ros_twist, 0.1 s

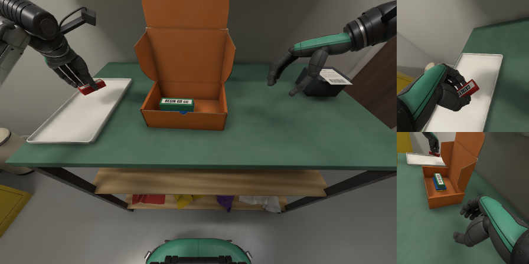R 543 -228 949, -20 30 -93, 71 70 7, 45, tips 15 17 124, 21 77 125, 4 76 125, -12 77 122, -28 80 109. L 628 360 905, 7 -8 -99, -69 -72 1, 21, tips 16 -29 124, 21 -66 125, 4 -64 125, -12 -62 121, -27 -63 109. Base. Head 0 33. Camera 217 0 1145, 64 0 -77, 0 -100 0

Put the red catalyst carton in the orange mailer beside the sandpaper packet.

right_twist: {linear: {x: 0.000, y: 0.000, z: 0.000}, angular: {x: 0.00, y: 0.00, z: 0.00}}
right_gripper: {position: 0.045}
right_thumb: {thumb_x: 0.000, thumb_y: 0.000, thumb_z: 0.000}
right_index: {index_x: 0.000, index_y: 0.000, index_z: 0.000}
right_middle: {middle_x: 0.000, middle_y: 0.000, middle_z: 0.000}
right_ring: {ring_x: 0.000, ring_y: 0.000, ring_z: 0.000}
right_little: {little_x: 0.000, little_y: 0.000, little_z: 0.000}
left_twist: {linear: {x: -0.102, y: -0.078, z: 0.045}, angular: {x: 0.04, y: -0.01, z: -1.04}}
left_gripper: {position: 0.006}
left_thumb: {thumb_x: 0.000, thumb_y: 0.000, thumb_z: 0.000}
left_index: {index_x: 0.000, index_y: 0.000, index_z: 0.000}
left_middle: {middle_x: 0.000, middle_y: 0.000, middle_z: 0.000}
left_ring: {ring_x: 0.000, ring_y: 0.000, ring_z: 0.000}
left_little: {little_x: 0.000, little_y: 0.000, little_z: 0.000}
cmd_vel: {linear: {x: 0.000, y: 0.000}, angular: {z: 0.00}}
head: {pan: 0.00, tilt: 0.00}
